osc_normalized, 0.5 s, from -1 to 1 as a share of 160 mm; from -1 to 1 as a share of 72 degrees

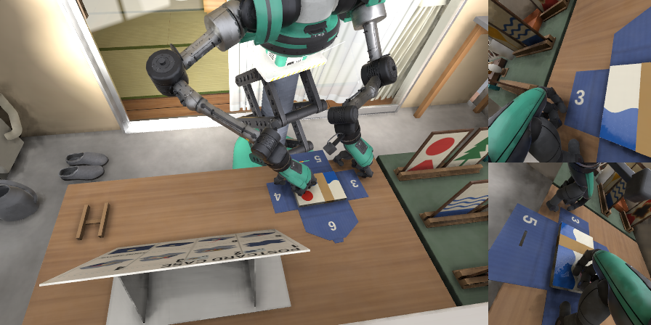R 450 -273 11, -2 -3 -100, 59 81 -4, 29, tips 16 16 107, 16 76 106, 6 44 74, -10 40 66, -21 39 60. L 479 -68 2, -15 7 -99, -88 -46 10, 30, tips 16 -16 107, 16 -79 109, 6 -44 74, -10 -40 66, -22 -39 60. Base. Camera 757 -620 695, -53 30 -79, 48 88 2

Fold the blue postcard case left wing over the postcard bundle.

[0.000, 0.000, 0.000, 0.000, 0.000, 0.000, 0.34, 0.000, 0.000, 0.000, -0.004, 0.013, 0.007, 0.000, 0.000, 0.000, 0.000, 0.000, 0.000, 0.000, 0.000, 0.000, 0.013, 0.041, 0.021, 0.000, 0.000, 0.000, 0.38, 0.000, 0.000, 0.000, 0.001, 0.002, -0.009, 0.000, 0.000, 0.000, 0.000, 0.000, 0.000, 0.000, 0.000, 0.000, -0.001, -0.002, 0.000]
